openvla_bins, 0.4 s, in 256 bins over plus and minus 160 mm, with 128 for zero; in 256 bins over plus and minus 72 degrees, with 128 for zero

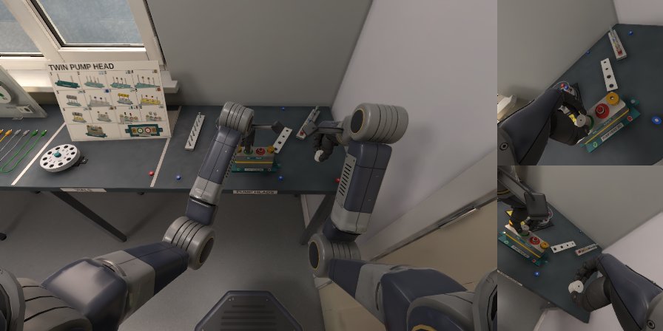R 206 -36 588, 0 61 79, -1 -79 61, 18, tips 15 29 124, 24 62 126, 7 63 125, -10 43 56, -22 41 51. L -1 -67 718, -1 63 78, -12 77 -62, 18, tips 16 -30 125, 24 -63 125, 6 -63 125, -10 -40 63, -21 -39 57. Base. Head 0 52. Camera 636, 0 -61 -79

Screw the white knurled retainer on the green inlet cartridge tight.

128 128 128 128 128 128 8 128 128 128 128 128 128 128 128 128 128 128 128 128 128 128 128 128 128 128 174 185 8 127 130 129 128 127 129 128 127 128 128 128 126 127 128 126 128 128 128 128 128
